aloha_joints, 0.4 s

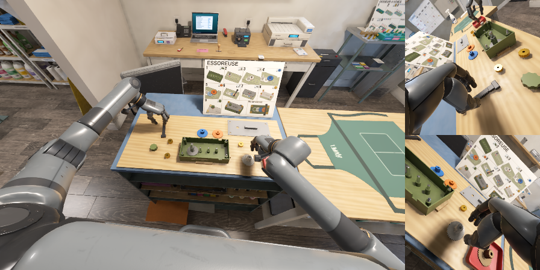R joints -4 45 -29 132 14 -71 39, 463 -192 89, 0 0 -100, 99 16 0, 32, tips 17 23 123, 26 71 125, 6 71 124, -13 40 67. L joints 37 46 -27 71 90 -78 -69, 612 286 71, 0 0 -100, -18 98 0, 25, tips 17 -26 124, 25 -68 124, 6 -67 125, -13 -40 67. Torso joints 747. Base. Head 6 53. Camera 124 8 644, 60 6 -80, 10 -99 0
[0.644, 0.807, -0.465, 1.243, 1.562, -1.363, -1.200, 0.26, 0.017, -0.026, 0.124, 0.025, -0.068, 0.124, 0.006, -0.067, 0.125, -0.013, -0.040, 0.067, -0.066, 0.786, -0.507, 2.299, 0.243, -1.234, 0.686, 0.33, 0.017, 0.023, 0.123, 0.026, 0.071, 0.125, 0.006, 0.071, 0.124, -0.013, 0.040, 0.067, 0.747, 0.000, 0.000, 0.000, 0.105, 0.927]

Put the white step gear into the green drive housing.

[0.644, 0.807, -0.465, 1.242, 1.563, -1.363, -1.200, 0.26, 0.017, -0.026, 0.124, 0.026, -0.068, 0.124, 0.006, -0.067, 0.125, -0.013, -0.040, 0.066, -0.055, 0.775, -0.527, 2.295, 0.232, -1.236, 0.686, 0.33, 0.017, 0.022, 0.123, 0.026, 0.071, 0.124, 0.006, 0.071, 0.124, -0.013, 0.040, 0.066, 0.747, 0.000, 0.000, 0.000, 0.105, 0.927]
